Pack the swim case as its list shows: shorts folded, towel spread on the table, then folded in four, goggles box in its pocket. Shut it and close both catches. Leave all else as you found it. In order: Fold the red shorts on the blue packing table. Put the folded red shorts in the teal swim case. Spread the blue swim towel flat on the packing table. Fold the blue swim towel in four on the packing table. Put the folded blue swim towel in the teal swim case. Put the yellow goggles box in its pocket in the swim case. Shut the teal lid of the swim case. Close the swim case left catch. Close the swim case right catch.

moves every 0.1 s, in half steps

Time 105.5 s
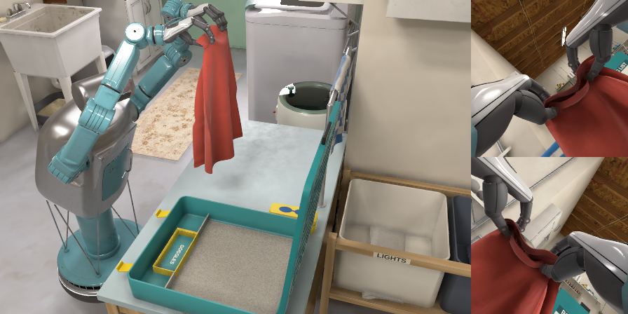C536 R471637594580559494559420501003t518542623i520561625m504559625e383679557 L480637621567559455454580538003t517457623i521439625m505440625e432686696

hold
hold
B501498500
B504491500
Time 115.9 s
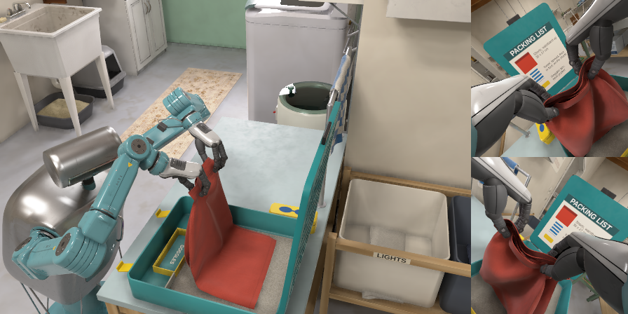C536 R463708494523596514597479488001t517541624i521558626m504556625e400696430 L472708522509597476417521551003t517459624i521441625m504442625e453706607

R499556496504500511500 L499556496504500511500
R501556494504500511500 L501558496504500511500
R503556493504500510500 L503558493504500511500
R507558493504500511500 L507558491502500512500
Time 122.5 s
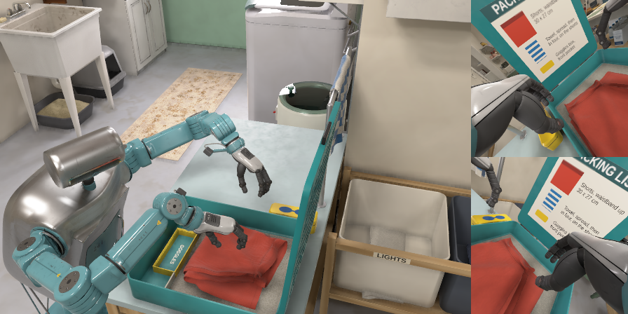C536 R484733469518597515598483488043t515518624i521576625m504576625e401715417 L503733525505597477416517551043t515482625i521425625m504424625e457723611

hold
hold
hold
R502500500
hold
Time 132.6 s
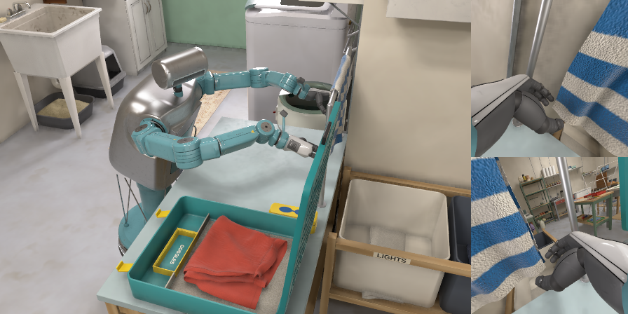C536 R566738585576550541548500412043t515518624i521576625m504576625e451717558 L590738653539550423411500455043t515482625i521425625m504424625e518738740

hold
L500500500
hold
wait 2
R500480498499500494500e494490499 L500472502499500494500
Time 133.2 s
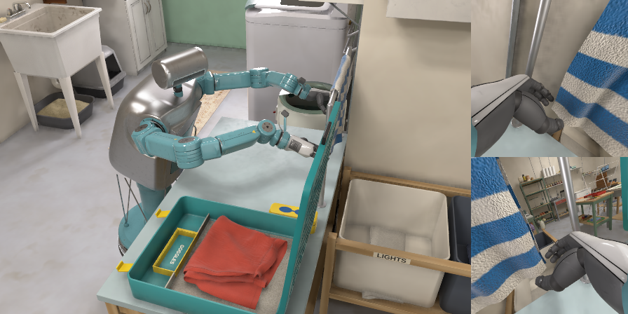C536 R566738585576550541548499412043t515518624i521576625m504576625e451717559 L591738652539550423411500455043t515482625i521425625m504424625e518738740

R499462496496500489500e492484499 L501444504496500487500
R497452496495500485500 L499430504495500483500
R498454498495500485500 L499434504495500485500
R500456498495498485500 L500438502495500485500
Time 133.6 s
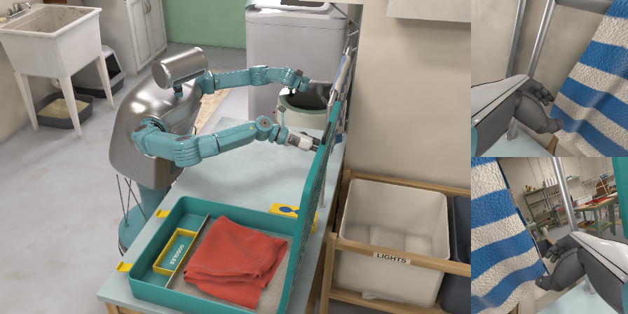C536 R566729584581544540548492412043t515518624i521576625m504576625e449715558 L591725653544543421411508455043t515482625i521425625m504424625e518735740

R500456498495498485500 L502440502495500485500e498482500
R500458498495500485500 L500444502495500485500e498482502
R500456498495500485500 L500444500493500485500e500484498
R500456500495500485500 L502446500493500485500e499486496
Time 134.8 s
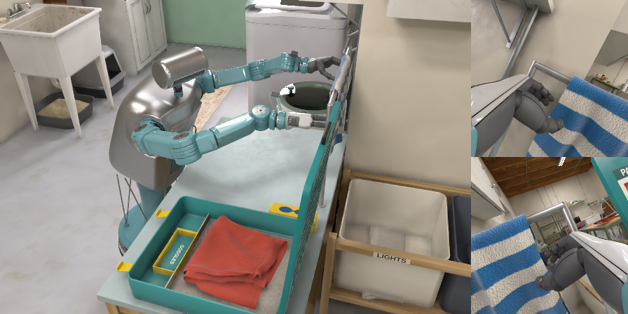C536 R567705584589525537544473414043t515518624i521576625m504576625e449713559 L591695652553523418416526453043t515482625i521425625m504424625e518727737

R507496517500500500500 L493494485
R507498517 L495498485
R505500515 L496500487
R504500513 L496500487
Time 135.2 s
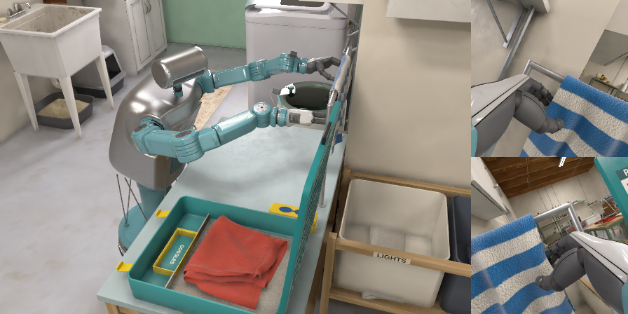C536 R568704588589525537544473414043t515518624i521576625m504576625e451712561 L590695649553523418416526453043t515482625i521425625m504424625e518726734

R504502513 L496502489
R504504513 L496504489
R504504513 L496504489
R504502510 L497502492
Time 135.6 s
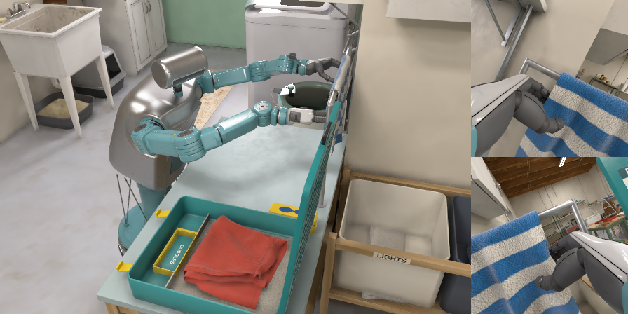C536 R569705591589525537544473414043t515518624i521576625m504576625e452712562 L589695646553523418416526453043t515482625i521425625m504424625e518727732

L499502496
hold
hold
hold
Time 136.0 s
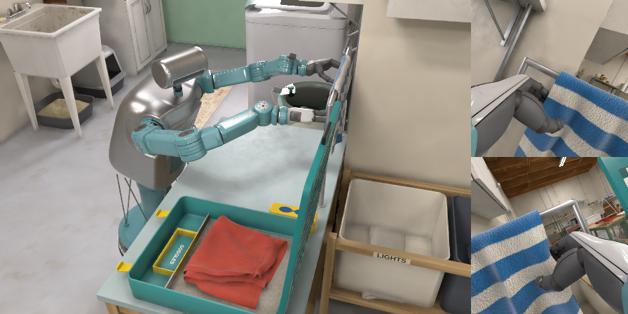C536 R570705591589525537544473414043t515518624i521576625m504576625e453712562 L589695646553523418416526453043t515482625i521425625m504424625e518727732

hold
hold
hold
hold
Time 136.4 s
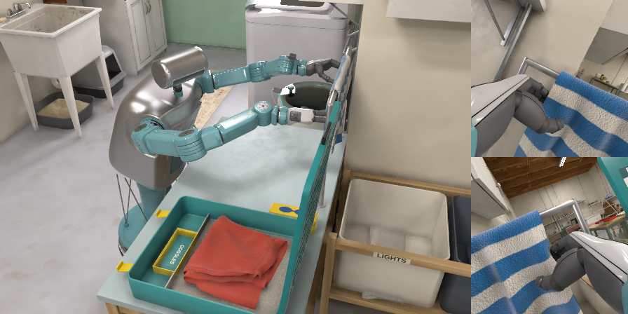C536 R570705591589525537544473414043t515518624i521576625m504576625e453712562 L589695646553523418416526453043t515482625i521425625m504424625e518727732

R500504500t500501500i500499500m500499500 L500502502t500499500m500501500
R500516500501500504500 L500520500501500504500
R502530502504500510500t500502500i500501500m501500500 L500538498504500510500m501500500e501506508
R502536502504500511500t500501500i500499500m500499500e500498502 L500548498504500511500i500501500m500501500e501508508
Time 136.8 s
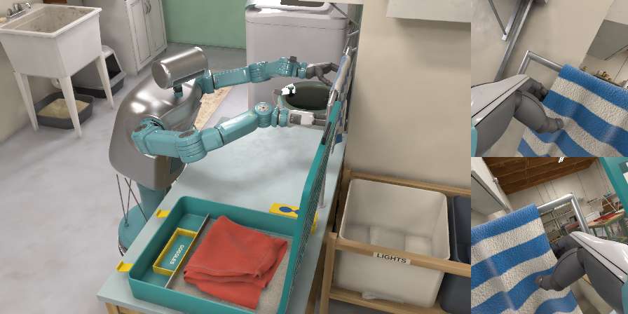C536 R570709591588528538545476414041t515519624i521575625m504575625e453713562 L589701646552527419415523453042t515481625i521425625m504425625e519728733

R502536502504500511500i500501500m500501500 L498546498504500511500m501500500e501510508
R500534502504500510500t500504500i500497500m500499500 L498546498504500511500t500495500i500503500m500501500
R500538502502500512500t500501500i500498500m500498500 L500546500504500511500t500498500i500501500m500501500
R502536500502500512500t500504500m500498500 L502546500504502511500t500496500i500503500m499502500
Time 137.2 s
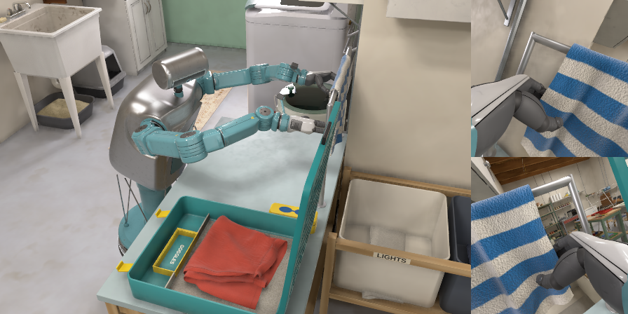C536 R570717592586534538546481413037t515521624i521573625m504574625e453714562 L589711645549533419413517454038t515479625i521427625m504426625e519731734

R500534500504500511500t501500500i500499500 L500544500504500511500t499500500i500501500
R500538500504502511500t500503500i500499500e502502502 L500546500504500511500
R500540500504500511500t499500500i500498500m500498500e500502500 L502548498504500511500t500500499i500501500m500502500
R500540502504500510500t500504499m500499500e502506500 L502552502504500511500
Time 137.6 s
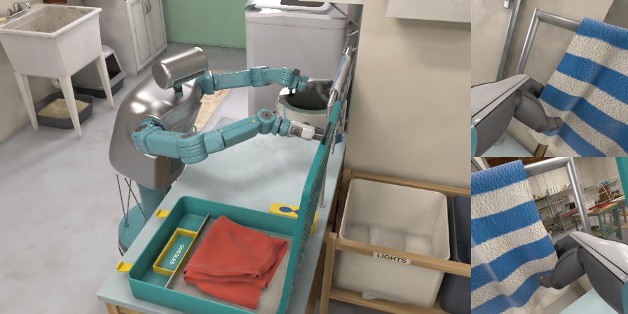C536 R570725592583540539547488413034t515523624i521572625m504572625e454715562 L589721645546539420412511454035t515478624i521428625m504428625e519734734

R500544498504500510500t500501500m500498500e504508499 L500552500504500510500t500498500i500502500m500502500
R500546500504500511500t500503500i500499500m500499500 L502554500504500510500t500496500i500502500m500501500
R500540500504500511500t500506499i500496499m500498499 L500548500504500511500t500499500m500502500e499510504
R500536500504500511500t500499500i500499500m500500501 L500542502504500511500t500498500i500503500
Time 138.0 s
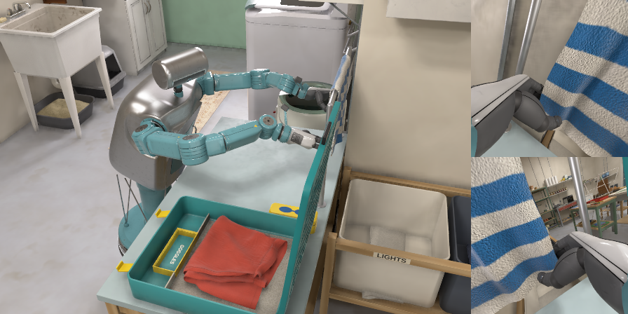C536 R570734592580545540548494412028t515527624i521569625m504571625e455717562 L589732646543545421411506455031t515476624i521430625m504430625e519737735

R500532500504500511500t500505499i500496500m500498500 L502536502504500511500t501493499i500506499m500504500
R500524500504500511500t500498501i500500501m500499501 L502530502504500511500t500499500i500501500m501500500
R500514500502500510500t500502500i500499500m500499500 L502516502504500510500t500493499i500504499m500503499
R500506498501500506500t501512497i500492498m500495499 L500506502t499501500i500500501m500502500
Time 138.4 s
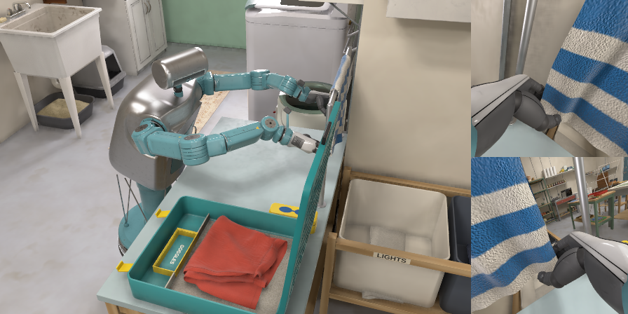C536 R570739592576550541548499412026t515528624i521568625m504570625e455717563 L589737646540550423411500455023t515471624i521434625m504432625e519738735

Rt500503500i500495500m500495500 L502502502t500496499i500503499
R501500496t500501501m500495500 L503502504t501486496i500510497m500505499
R501500496t499498502i500499501m500496500 L505500505t503473490i499518493m500510496
R501500494t500501501i500497500m500495500 L505500503t503470487i499519492m501511495
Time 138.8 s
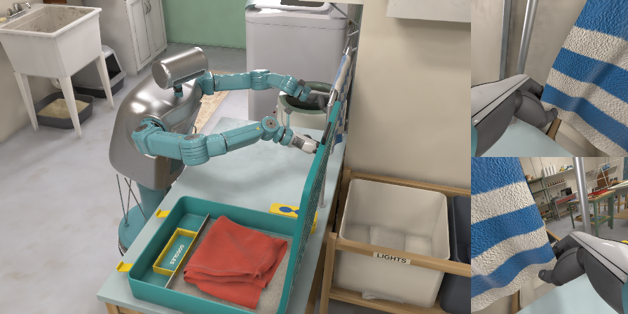C536 R570739591576550542548500412017t515531624i521563625m504564625e455717563 L590738647539550423411500455001t516458620i520444622m504440623e519738735

R501500494t500504499m500498499 L505500503t503479490i499514495m501509497
R501500494t502515495i499489497m500495498 L505500505t503481491i500514495
R501500494t500504500i500496500m500496500 L505500505t503481491i500515495m500504500
Ri500497501m500497501 L505500503t503479490i500517494m500505499
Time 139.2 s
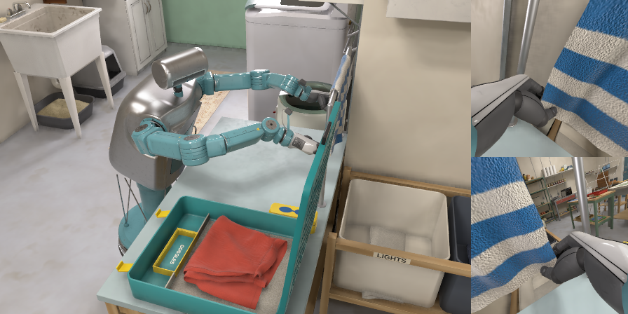C536 R570739590576550542548500412004t516539623i521557625m504559624e455718562 L591738648539550423411500455000t517456620i520444623m505444622e519738735

R499500496t499498502i500499501m500498501 Lt503478489i499518493m500506498
Rt499502500i500496500m500496500 Lt503477488i499519492m500507498
Rt500504500i500494500m500495500 Lt503476488m500507498
Rt500505500
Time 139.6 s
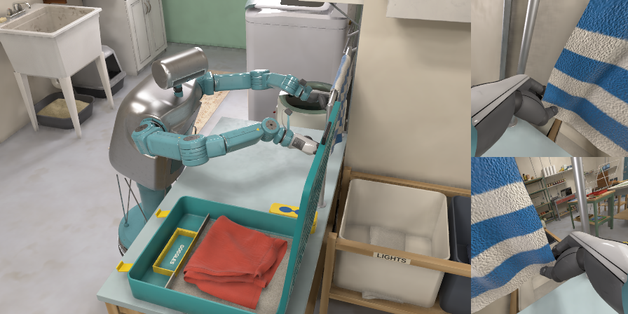C536 R570739589576550542548500412002t515538625i521554626m504555625e455718562 L591738648539550423411500455000t519456621i526446624m505447623e519738735

Ri500494499m500495500 Lt501475487m500507497
Rt500507500i500493498m500495500
Rt500504499i500496499m500495500 Lt500475487i492517492
Rt500503499m500494500 Lm500507497
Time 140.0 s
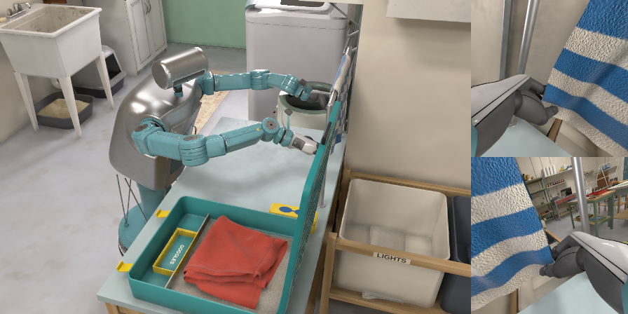C536 R570739589576550542548500412000t515537626i522553626m504551626e455718562 L591738648539550423411500455000t518455621i525446624m504447623e519738735

Rt501518494i498488496m500495497 Li493518492
Rt503532486i497480491m501491494 Lt502475486i495521490
Rt505542478i497473486m501488492 Lt503475487m501506497
hold
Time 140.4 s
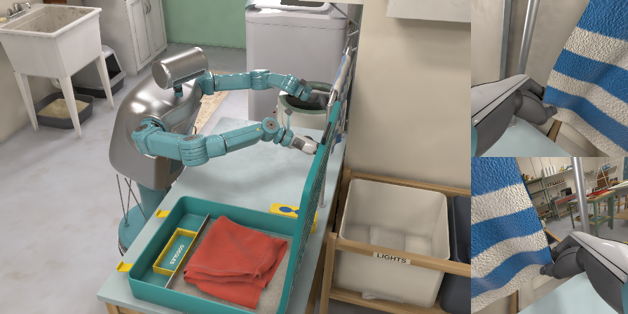C536 R570739589576550542548500412000t515539625i522551626m505549625e455718562 L591738648539550423411500455000t517455621i522445625m504448623e519738735

R498500500m500489493 L496500503500500502500t503474486m501506497
R487502504501500504500 L487502506501500506500m500507497
R473502509503500508500t505539479 L473504511503500508500i497522490
R464504512504500510500 L464504514504500510500i497522489
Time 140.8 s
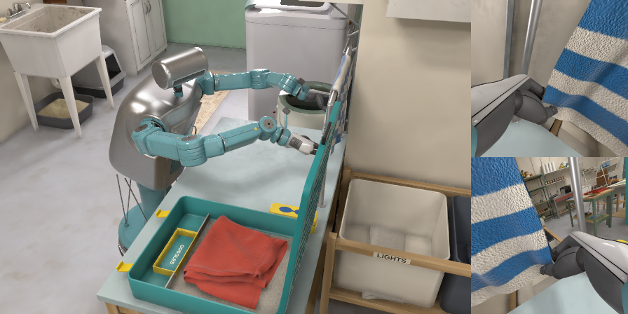C536 R566740590574552542548503412000t516540625i521551626m507549625e454717561 L587738649537552423411497455000t517455622i521445625m504449623e519738737

R458506513504500511500e478484488 L456506516504500511500e496490525
R454508514504500513500e475484486 L452508518504500513500t503473486i498523489
R450506517505500515500e475486486 L448508519506500513500
R448508517505500515500e475488486 L448510519507500515500
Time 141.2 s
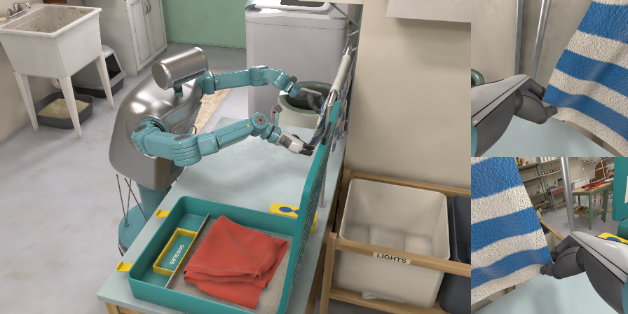C536 R556741594569558544547510412000t516540625i521551626m507549625e449714558 L577740653533558425412491454000t517455622i522445625m504449623e518737742

R450506517504498513500e478488488 L450508519505502515500t503473485i497524488m501508496
R452506514504500513500e480490487 L452506518504500513500t503472485
R458508513504500513500e482490491 L456508516504500513500
R466506512504500511500 L464504514504500511500
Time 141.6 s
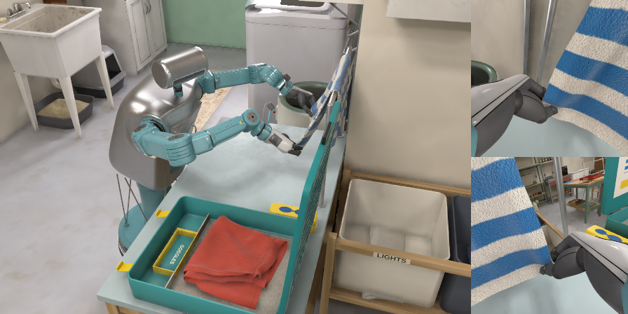C536 R546743597564562546546517413000t516540625i521551626m507549625e444712556 L567741657527563427413484454000t517455622i522444626m504448624e517735746

R473504509503500508500 L471502511504500510500
R487506504 L487506504
hold
hold
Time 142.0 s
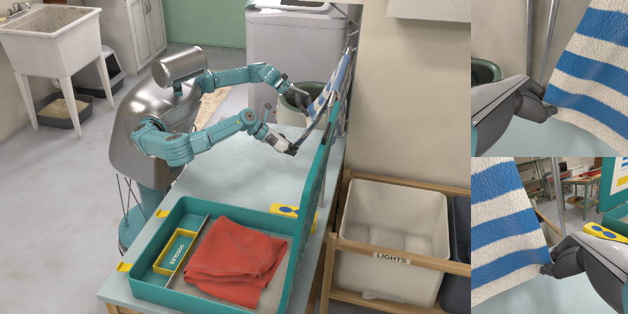C536 R543744598562563546546519413000t516540625i521551626m507549625e443712555 L564742658525565428413481454000t517455622i522444626m504448624e517735747

hold
hold
hold
hold
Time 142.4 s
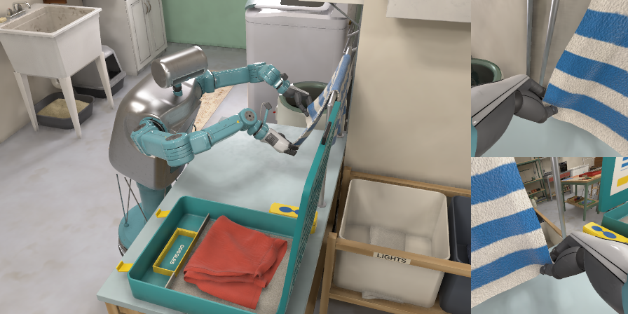C536 R543743598562563546546519413000t516540625i521551626m507549625e443712555 L564742658525565428413481454000t517455622i522444626m504448624e517735747

hold
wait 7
R492504501501500504500 L492506503500500502500
R483510505501500506500 L485512507501500504500
R477514506501500506500 L479516510503500506500
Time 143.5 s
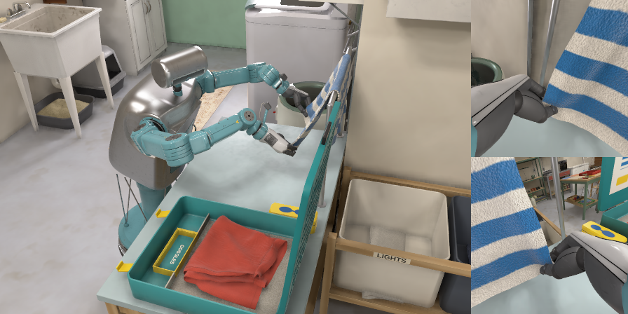C536 R541744598561564547545520413000t516540625i521551626m507549625e442712555 L562743658524565428413481454000t517455622i522444626m504448624e516735748

R475516508503500508500 L475518510503500508500
R471518509504498510500 L471520511504502510500
R467518510504498510500 L468522512504500510500
R463520510504500510500e485496495 L466522514504500510500
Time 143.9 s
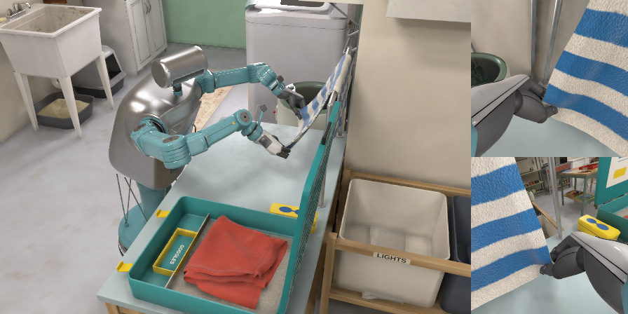C536 R535748600557566549545525414000t516540625i521551626m507549625e440712553 L556747661520568429415477454000t517455622i522444626m504448624e516736750

R462520513504500511500 L464522514504500510500
R460520513504500511500 L462522515504500511500
R458518513504500511500 L458520515504500511500e495498515
R456518514502500512500 L458520515504500511500e495498517
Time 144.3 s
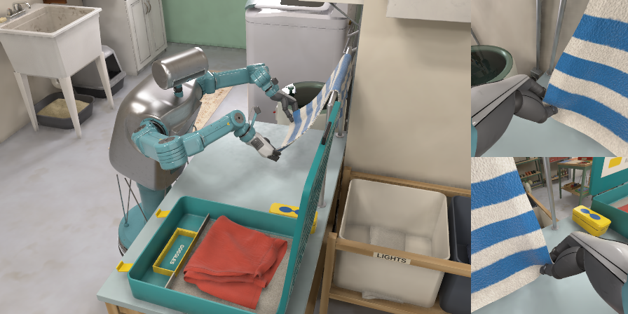C536 R526752603552569550542531415000t516540625i521551626m507550625e437712551 L548752664515571431417472453000t517454622i522444626m504448624e515738753

R458518513502500514500 L458520517504500511500e495498517
R455518512504500513500 L456520518504502511500e496504511
R456516514504500513500 L456518518504500513500e496502511
R456516514504500511500 L456516518504500513500
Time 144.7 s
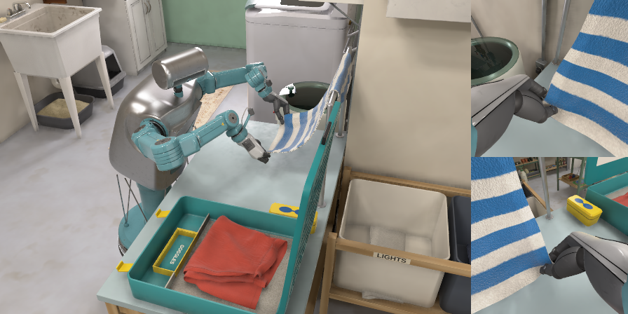C536 R517756606545572552539536415000t516540625i521551626m507550625e435712550 L538756668508574433419466452000t517455622i522444626m504448624e514738756

R456516514504498511500 L458514517506500511500
R456514514504498511500 L458514515506500511500
R458512513504500511500 L460514515504500511500
R461510511504500511500 L460512515504500511500
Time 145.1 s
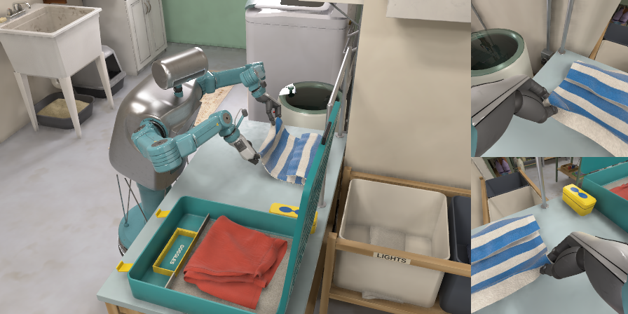C536 R507759609539574555537542417000t516540625i521551626m507550625e432713549 L529760671503576435422461451000t517455622i522444626m504448624e514738757

R463510510504500511500e487494496 L462510515504500511500
R465510510504500510500 L466508514504500510500
R469508509501500508500 L470506513503500508500
R473506509501500508500 L473504511503500508500i497525488
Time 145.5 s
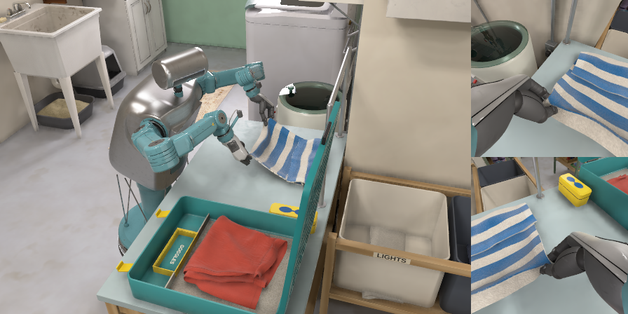C536 R500761611534575556534546418000t516540625i521551626m507550625e430712548 L521762674497578437425457450000t517455622i522444626m504448624e513738758

R479504506501500506500 L479504508
R486502502501500504500 L489502506501502504500
Lt503472484
hold
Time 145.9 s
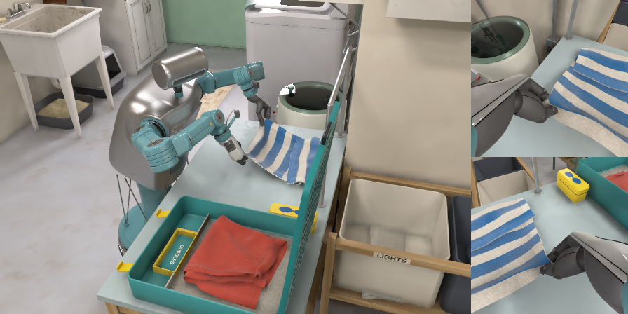C536 R497762613532576557532548418000t516540625i521551626m507549625e430712548 L518762675495578438426455450000t517455622i521445626m504449624e513739759

hold
hold
hold
R506486497499500496500 L504486499499498494500
R510472496498500490500 L508472497498498490500
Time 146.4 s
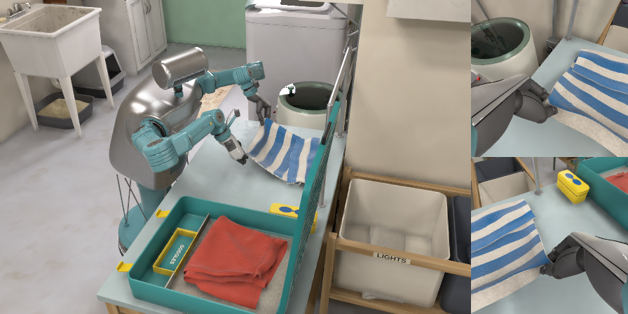C536 R497760612533575557533547418000t516540625i521551626m507549625e430712548 L519760675497578437425457450000t517455622i521445626m504449624e513738758

R511462494496500487500 L511462494496500487500e501478494
R513458494495502485500 L513458492496500487500e498464502
R515454493495502485500 L515454491495500485500e496458503
R517450493493500483500 L517450491493500483500e496466501
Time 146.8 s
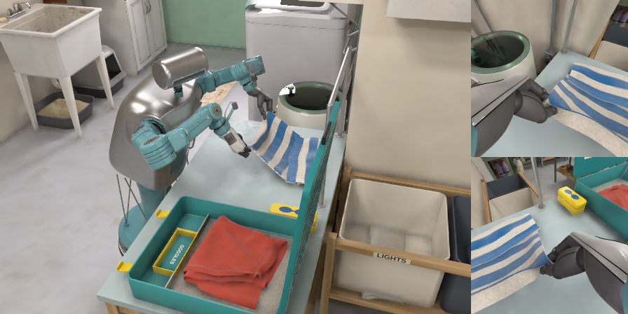C536 R500751611542573554537540416000t516540625i521551626m507549625e428709549 L522752673505576435421463451000t517455622i521445626m504449623e513732758

R519448493493500481500 L517448491493500481500m501508496e497474496
R519446495493500481500 L519444491493500481500
R519442493494500479500e500502500 L519442491492500479500
R523440492494500477500e500502500 L521440490492498477500
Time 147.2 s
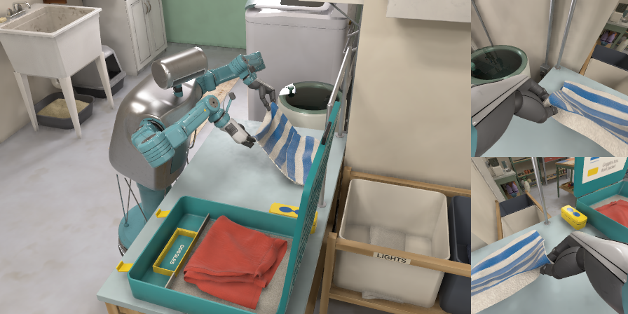C536 R505739610552569550543530415000t516540625i521551626m507549625e427707549 L526740671515571431416472453000t517455622i521445626m504449624e513727757

R525440492492500479500 L524438488492498477500
R525436494492500479500e505494505 L524436488494500479500
R527434491495502481500e511500504 L527434489495500481500
R529434489495500483500 L528434487493500483500
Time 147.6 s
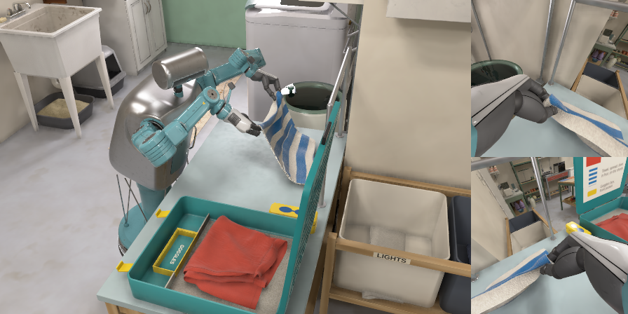C536 R511726607562563547546520413000t516540625i521551626m507549625e428707550 L532726668526565428413483453000t517455622i521445626m504449624e513722755

R531430489493500485500 L530430487493500485500
R533430490495500485500 L532430488495500485500
R534430488495500485500 L535430490495500485500e497476492
R534430488495500483500 L534430488493500485500e496474487
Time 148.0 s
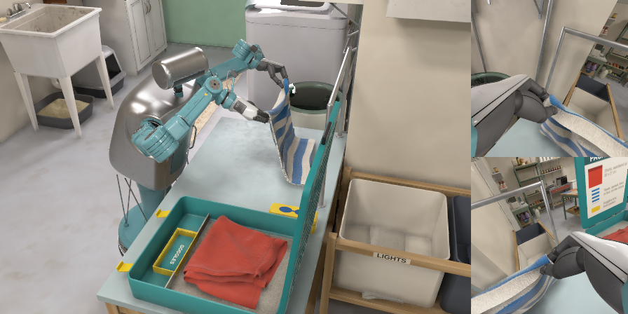C536 R518711605568558545548511413000t516540625i521550626m507549625e430704552 L539711666532559426412490454000t517455622i521445626m504449624e513717752

R536428488495500483500 L536428488493500485500e498478486
R538428487495500483500 L536428488493500483500e497478484
R538432485495500485500 L538432487493500483500e499480484
R538430485493502485500e525496514 L538432487493500483500e497478482
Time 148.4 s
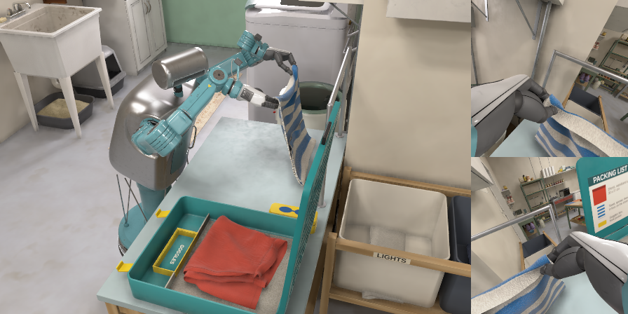C536 R527696602574552543549503413000t516540625i521550626m507549625e432700555 L547696663538552423411498455000t517455622i521445626m504449624e512712748

R538430487493502483500 L540432487495500485500
R540434487495500483500 L540432487495498485500
R540434485495500483500i497475487 L540434487493498485500
R540434485495500485500 L540434485493500483500
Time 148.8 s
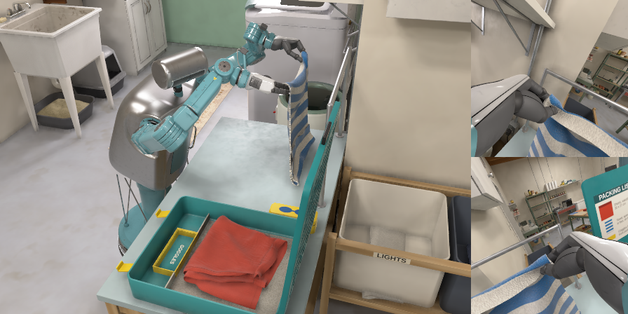C536 R535681599580545541548494413000t515540625i521550626m507549625e438699559 L556681660543545422411506454000t517455622i521445626m504449624e511708743

R538436487495500485500 L540436487493500483500
R538438487495500485500 L538438487495500485500
R540440485495502485500e519484527 L538440487495500485500
R540442485495502485500e517480529 L538442485494500487500
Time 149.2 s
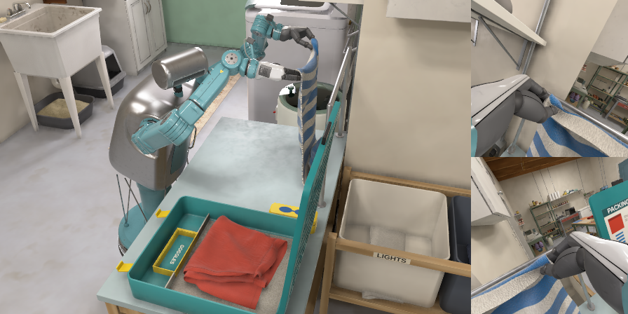C536 R544668596584538539547486413000t515540625i521550625m507549625e442696564 L565668657547537420412514454000t517455622i521445626m504449624e511704737

R538444487496500487500 L540446487494500487500
R538448487496500487500 L538446485496500487500
R536452488496500487500 L536452488496498487500
R536456488496500487500 L536456488494498487500
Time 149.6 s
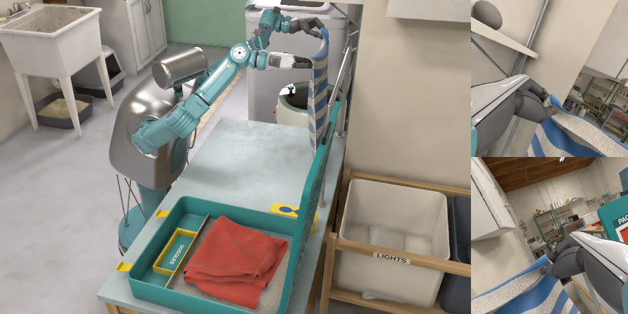C536 R552657593587532538546479414000t515540625i521550625m507549625e447693571 L573657654551531419414520453000t517455622i521445626m504449624e509701730

R534458488496500489500 L535458490494500489500
R534462488498502490500 L532462488496500490500
R532466488499502492500 L532466488497500492500
R531470489499500492500 L531470489497500492500
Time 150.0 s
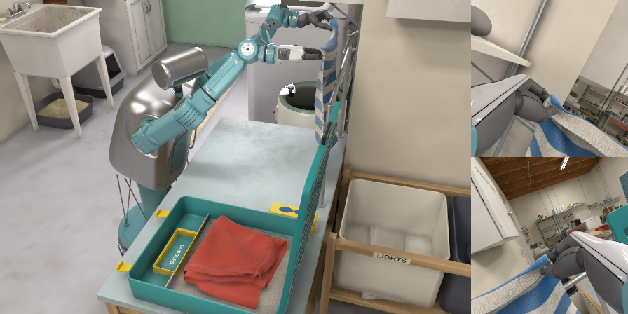C536 R559649591589527538544475414000t515540625i521550625m507549625e452692579 L580649652552526418415524453000t517455622i521445626m504449624e507697722

R529474489497500492500 L529474491e479478463
R525478492 L525478492499498494500e478478465
R513484496 L513484496
hold
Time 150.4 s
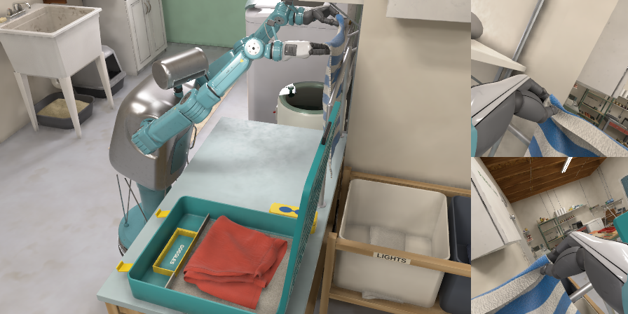C536 R563645589589525538544473414000t515540625i521550625m507549625e457690588 L584645650553523418416526453000t516455622i521445626m504449624e503694715

L500498500
R500500500500500498500
hold
hold
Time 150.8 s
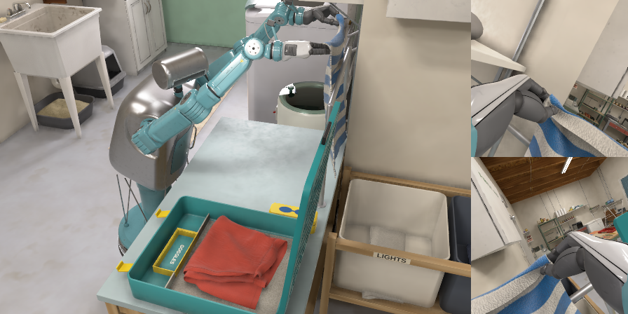C536 R563645589589525537544472414000t515540625i521549625m507550625e457690588 L584645650553523419416526453000t516455622i521445626m504449624e503693715

hold
hold
hold
hold
